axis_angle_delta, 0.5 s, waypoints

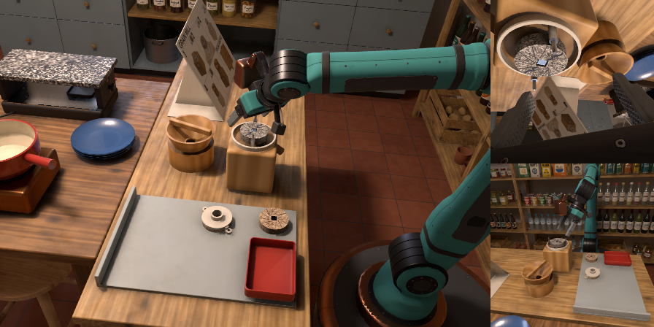R 574 22 236, 48 -35 -81, 60 80 1, 88. Camera 289 908 860, 23 -73 -64, -94 -35 5

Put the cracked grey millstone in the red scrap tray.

position: -0.4 -4.7 -0.6; rotation: -0.07 0.01 -1.00 10.9
